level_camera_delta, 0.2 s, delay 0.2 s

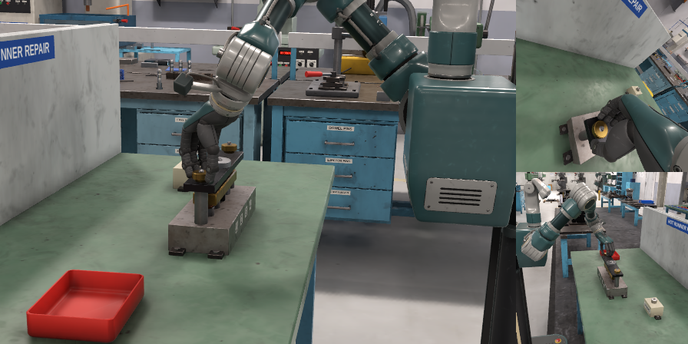R -93 308 1224, 0 100 -1, -59 1 81, 39, tips 15 20 124, 21 73 125, 4 73 125, -12 74 122, -28 76 109. Base. Camera 450, 1 24 97, 100 -2 0

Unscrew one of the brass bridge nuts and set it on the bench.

R500502501500606498493t500505500i500495500m500496500r500494500l500495500 B500500500
